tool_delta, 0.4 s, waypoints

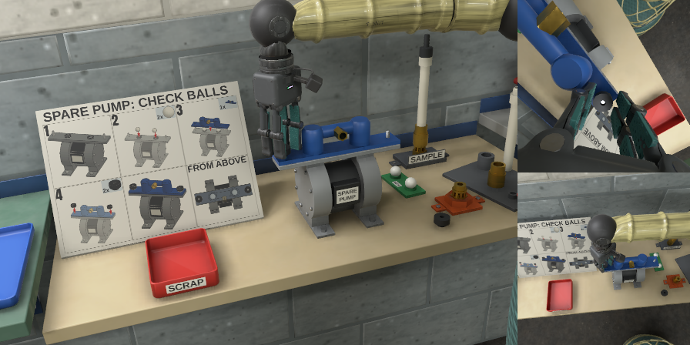R 12 420 956, 0 100 0, -64 0 -77, 37. Camera 1406, -3 45 89, 100 8 0

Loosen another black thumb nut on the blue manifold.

R500499500501500598500
